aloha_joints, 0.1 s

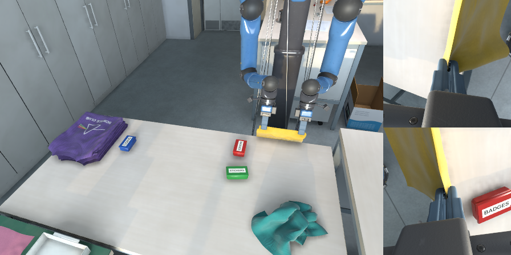R joints -28 -3 118 -9 -98 -65, 432 -67 881, 31 0 -95, 95 1 31, 4. L joints -20 -6 121 -6 -98 -71, 431 109 881, 31 -1 -95, -95 -1 -31, 2. Torso joints 694. Base. Camera 1473 -28 1713, -72 -30 -63, -33 94 -8
[-0.355, -0.109, 2.115, -0.102, -1.709, -1.239, 0.03, -0.484, -0.061, 2.064, -0.149, -1.717, -1.137, 0.04, 0.694, 0.000, 0.000, 0.000]

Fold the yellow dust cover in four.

[-0.320, -0.026, 2.013, -0.076, -1.738, -1.267, 0.05, -0.438, 0.018, 1.963, -0.114, -1.737, -1.173, 0.00, 0.694, 0.000, 0.000, 0.000]
